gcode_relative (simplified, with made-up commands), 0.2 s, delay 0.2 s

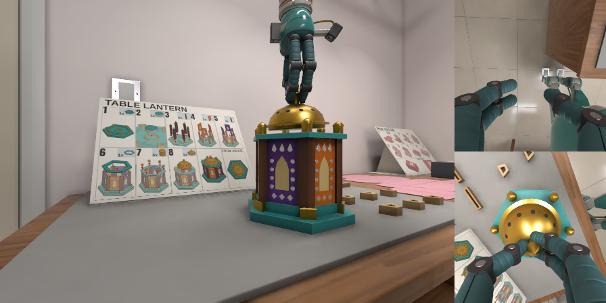R 469 -308 229, 1 0 -100, -91 42 0, 1, tips 0 -10 145, 12 8 146, -12 9 147. L 327 323 235, 0 0 -100, 0 -100 0, 35, tips 0 27 145, 12 -25 146, -12 -25 146. Base. Head -25 0. Camera 181 -38 125, 91 -42 0, -42 -91 0

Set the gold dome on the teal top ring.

T1 G91 G1 X0.1 Y-0.2 Z-0.9 A0.0 B0.0 C0.0 S0.5
T2 G91 G1 X0.0 Y0.0 Z0.0 A0.0 B0.0 C0.0 S35.7
